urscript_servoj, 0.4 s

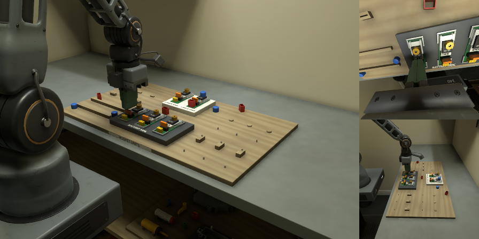R joints -11 9 129 0 43 14, 392 67 70, 1 0 -100, -5 -100 0, 0. Torso joints 462. Base. Camera -215 -549 426, 72 54 -43, 59 -81 -2
servoj([-0.1974, 0.1490, 2.2434, 0.0035, 0.7432, 0.2475])
rq_move(255)
set_torso([0.462])
set_base([0.000, 0.000, 0.0000])

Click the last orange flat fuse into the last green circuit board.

servoj([-0.1951, 0.1621, 2.2441, 0.0041, 0.7308, 0.2449])
set_base([0.000, 0.000, 0.0001])
